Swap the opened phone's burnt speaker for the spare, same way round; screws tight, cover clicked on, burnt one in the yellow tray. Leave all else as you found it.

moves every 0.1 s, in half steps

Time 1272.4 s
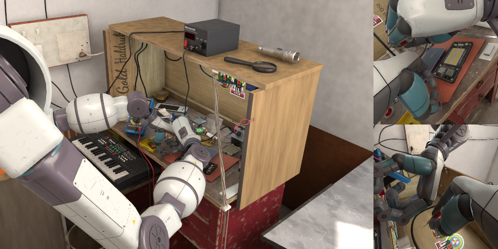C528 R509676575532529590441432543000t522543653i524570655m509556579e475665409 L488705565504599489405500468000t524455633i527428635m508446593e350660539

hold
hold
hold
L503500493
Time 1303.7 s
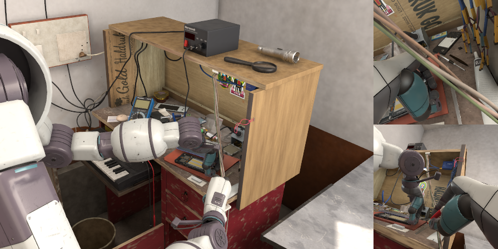C528 R529689493508550586536418544000t522543653i524570655m509556579e464661338 L530707536511599494450500413000t524455633i527428635m509446592e395664513

L490500507
L488500508
L488502508
Rt500509498 L488502508
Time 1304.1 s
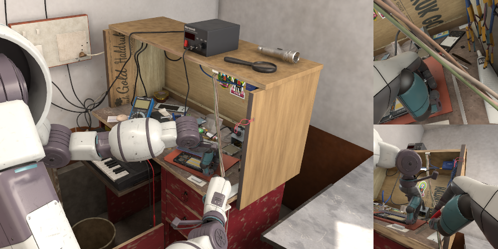C528 R529689492508550586536418544000t522543653i524570655m509556579e464661338 L528707537511599494450500413000t524455633i527428635m509446592e394665513

L490500507
hold
hold
hold
L498502501500494500500
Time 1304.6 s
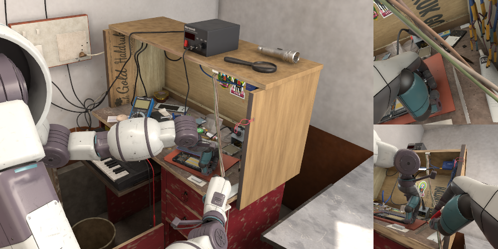C528 R529689493508550586536418544000t521543653i524570655m509556579e464661338 L527707538511599494451500413000t524455633i527428635m509446592e392665514

L497502502500486500500t499500501
L496502501500484500500
L496502501500486500500
L492504503i500500501
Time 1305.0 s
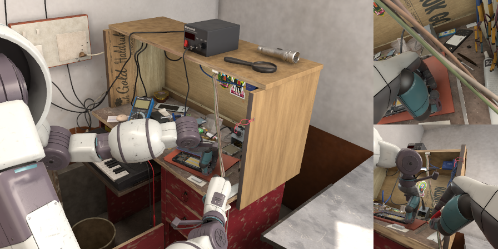C528 R529689492508550586536418544000t521543653i524570655m509556579e464661338 L526707538511599495458500409000t524455633i527429635m509446592e394666511

L492504505
L490504507i500499501
L492504505
L493504504
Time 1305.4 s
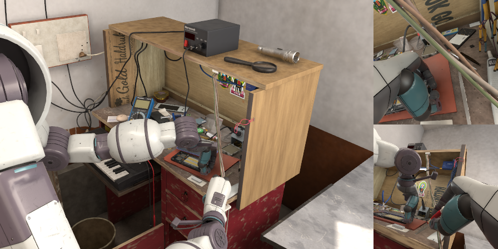C528 R529689492508550586536418544000t521543653i524570655m509556579e464661338 L525707539512599495460500408000t524455634i527429635m509446592e393666511

Lt500501499i499498501
hold
Li499498502
L498500501
L504490499500508500500t500499500
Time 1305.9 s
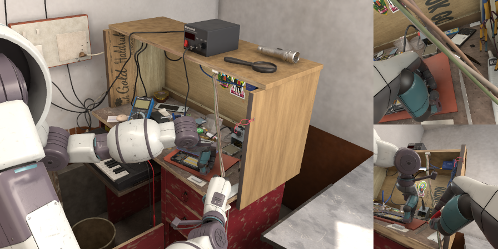C528 R529689492508550586536418544000t521543653i524570655m509556579e464661338 L525707539512599495460500408000t524456633i527429635m509446592e393666511

L506478498500520500500
L497474507500530500500e477490546
L479480516500536500500i500500499e456484569
L469490522498538501500i500501499e445484574
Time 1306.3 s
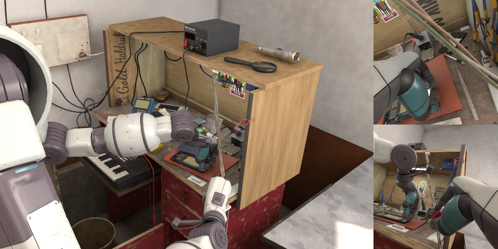C528 R529689492508550586537418544000t521543653i524570655m509556579e464661338 L523703540510599494444501417000t524455633i527427636m509446592e388665519

L468492523497538499500
L479496516497526499500
hold
hold
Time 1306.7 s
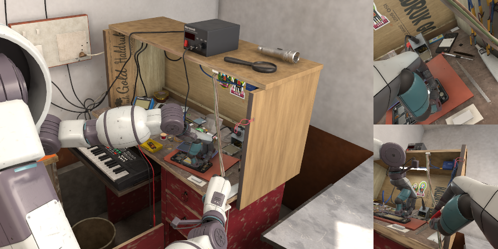C528 R529688493508550586536418544000t521543653i524570655m509556579e464661338 L519702543509599492430500429000t524455633i527428636m509446592e381663528

hold
hold
hold
L498502501
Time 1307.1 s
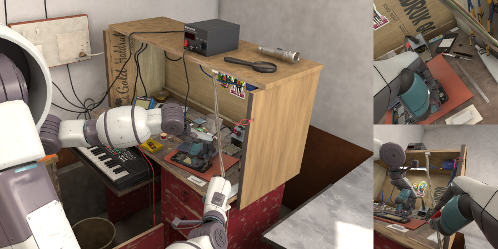C528 R529688493508550586536418544000t521543653i524570655m509556579e464661338 L519702543509599491430500429000t524455633i527428636m509446592e381663528

hold
hold
Rt502509497
hold
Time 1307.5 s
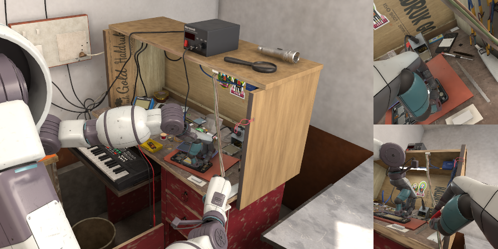C528 R529688493508550586536418544000t521543653i524570655m509556579e464661338 L519702543509599491430500429000t524455633i527428636m509446592e381663528

hold
R485488521488498500500t502513496i502487495 L490490518511506483500
R473478543475496502500t502514496i502486495 L481480536521512470500
R466468558468496502500 L472476549527514461500
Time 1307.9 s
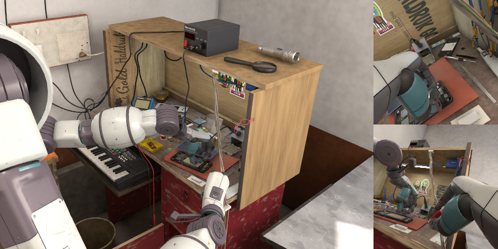C528 R526687497506556582536422551000t521543653i524569655m509556579e470658338 L518700547518598498428512432000t524455633i527428636m509446592e374664529

R463474557467496500500 L472476549526516459500
R466476553467496500500 L474482545526516459500
R470476553468496502500 L476484544524516460500
R474478555468496502500e605432551 L476490544526516459500e424512490
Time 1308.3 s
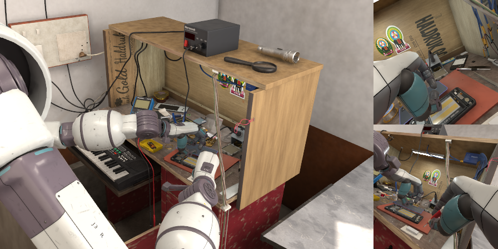C528 R519682508504574568536436568000t521543653i524569655m509556579e490646342 L514695557544589512428543445000t524455633i527428636m509446592e357666531

R479482559468496502500e591444567 L476492547525516458500
R486484564463494502500e582450583 L476494544524516460500
R495486565461494502500e574458595 L476496544524514463500
R506486572458494501500e561466613 L485498531519510471500
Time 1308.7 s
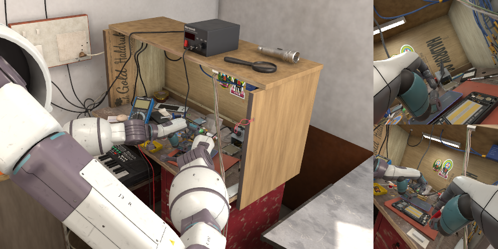C528 R516680520502588548534454582000t521543653i524569655m509556579e506636358 L511692567567571520438569462000t524455633i527428636m509446592e346669525

R513494579453494502500e551474634 L492506513509506485500
R519492588452492503500e549466652
R520498590449492502500e542456661 L498502501
R516500568462494501500e527462626
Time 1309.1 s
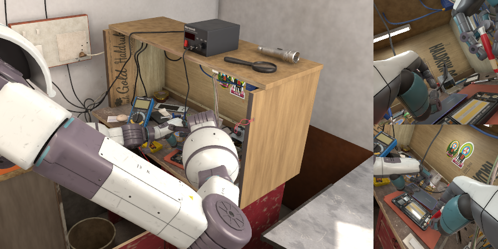C528 R519680533499598521531480593000t521543653i524569655m509556579e516630387 L510692568572566521442574466000t524455633i527428636m509446592e346672520

R507494533481498500500
hold
hold
R502498499
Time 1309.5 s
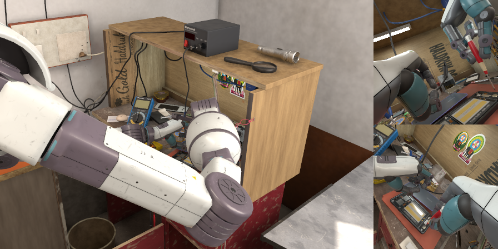C528 R521680539498600508530493595000t521543653i524569655m509556579e517627395 L510692568573566521442574466000t524455633i527428636m509446592e346672520

hold
hold
L501502502
hold
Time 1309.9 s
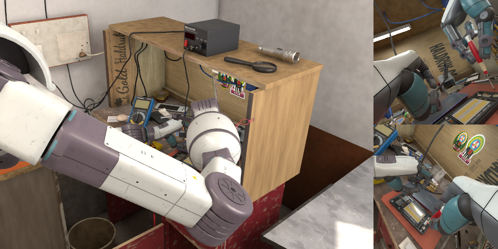C528 R521680540498600509530493595000t521543653i524569655m509556579e517627395 L510692569573566521442574466000t524455633i527428636m509446592e346672520

hold
hold
hold
R502508499498500501500
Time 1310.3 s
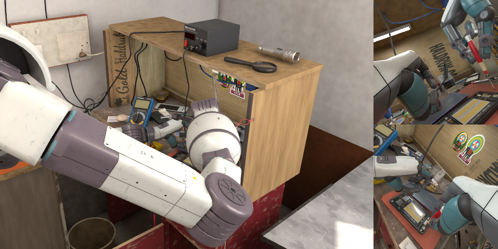C528 R521680539498600509530492595000t521543653i524569655m509556579e517627395 L510692569573566521442574466000t524455633i527428636m509446592e346672520

R502514496496500501500
R501512497496500501500 L500500500
hold
hold
hold
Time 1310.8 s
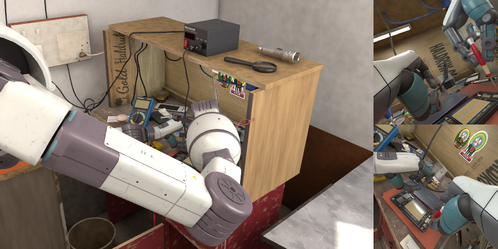C528 R521682539497600506530495595000t521543653i524569655m509556579e517627396 L510692569573566521442574466000t524455633i527428636m509446592e346672520

R502502499
R502504496
R502506496
R500504500
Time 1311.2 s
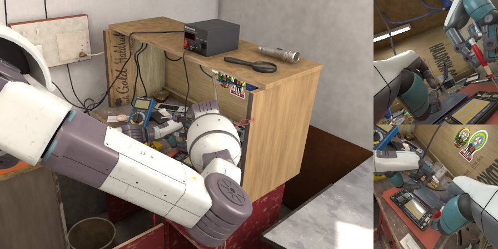C528 R521682538497600506530495595000t521543653i524569655m509556579e517627395 L510692569573566521442574466000t524455633i527428636m509446592e346672520

R500504500
R500504500
R500504500
hold
hold
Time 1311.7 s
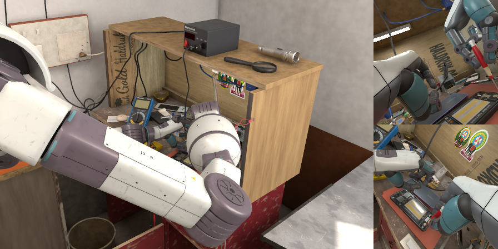C528 R521683539497600506530495595000t521543653i524569655m509556579e517628396 L510692569573566521442574466000t524455633i527428636m509446592e346672520

hold
hold
hold
L501498497
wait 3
R500496500
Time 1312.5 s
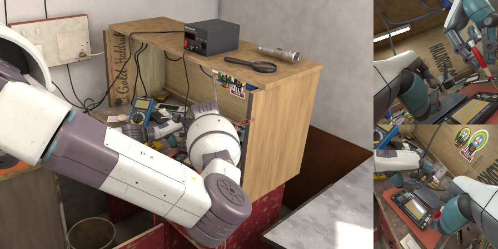C528 R521683539497600506530495595000t521543653i524569655m509556579e517628396 L510692568573566521442574466000t524455633i527428636m509446592e346672520

R498492501
hold
hold
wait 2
R503502501
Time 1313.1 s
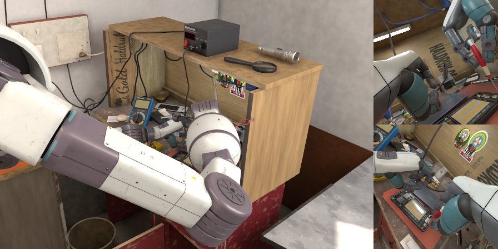C528 R521682539497600506530495595000t521543653i524569655m509556579e517628396 L510692568573566521442574466000t524455633i527428636m509446592e346672520

R503504501
R500504500
R499504498
R500504500
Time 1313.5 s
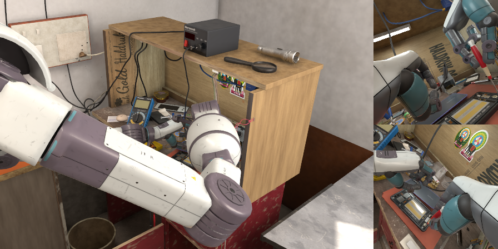C528 R521683539497600506530495595000t521543653i524569655m509556579e517628396 L510692568573566521442574466000t524455633i527428636m509446592e346672520

hold
hold
hold
hold
R500502500500504500500
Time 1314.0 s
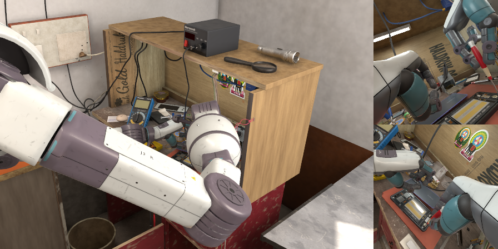C528 R521683539497600506530495595000t521543653i524569655m509556579e517628396 L510692568573566521442574466000t524455633i527428636m509446592e346672520

R499502498500524500500
R498502497500548500500
R496502498500574500500
R496502498499590498500e453558545
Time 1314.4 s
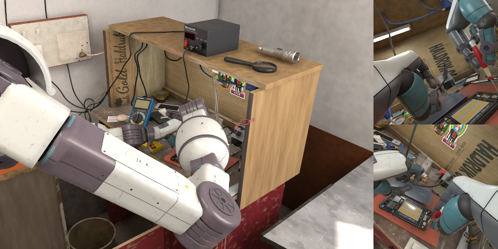C528 R521683538498600507564495577000t521543653i524569655m509556579e512634397 L510692568573566521442574466000t524455633i527428636m509446592e346672520

R496502501499598498500
R497502499498600497500e444548582
R497502499498600497500
R497500499497598495500
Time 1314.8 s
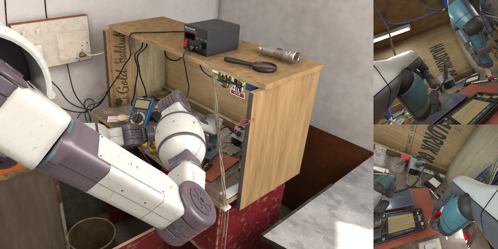C528 R521683538502600507596496527000t521543653i524569655m509556579e501645411 L510692568573566521442574466000t524455633i527428636m509446592e346672520

R496500501496596498500e437524608
R496500501496586498500
R498500501495556496500
hold
